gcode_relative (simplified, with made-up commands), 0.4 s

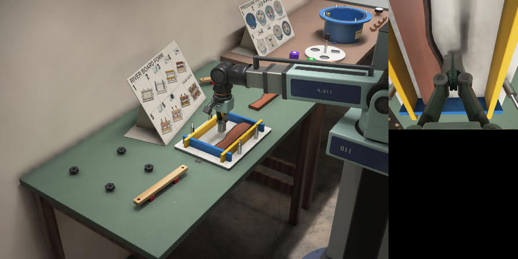R 109 -548 51, 0 0 -100, 1 -100 0, 0. Base. Camera 1364 266 994, -67 -51 -54, -59 80 -1

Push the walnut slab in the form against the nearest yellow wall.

G91 G1 X0.2 Y0.0 Z-7.0
